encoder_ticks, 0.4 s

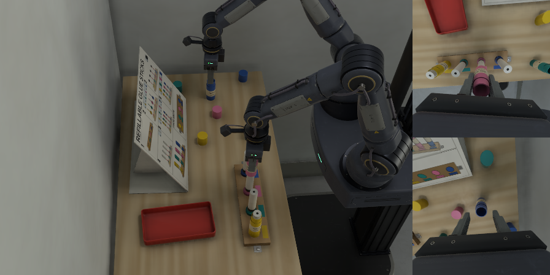R joints 7 38 -11 91 -17 48 5, 498 -331 117, 0 0 -100, -15 -99 0, 52. L joints -37 32 -25 111 -9 46 11, 412 117 174, 0 0 -100, -18 -98 0, 33. Torso joints 556. Base. Camera 636 1059 1430, -6 -64 -77, -100 7 1
2126,2476,1928,3084,1851,2591,2103,52,1625,2407,1762,3306,1945,2571,2172,33,556,0,0,2048

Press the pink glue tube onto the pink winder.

2126,2476,1928,3083,1851,2592,2103,52,1630,2416,1764,3311,1947,2557,2171,23,556,0,0,2048
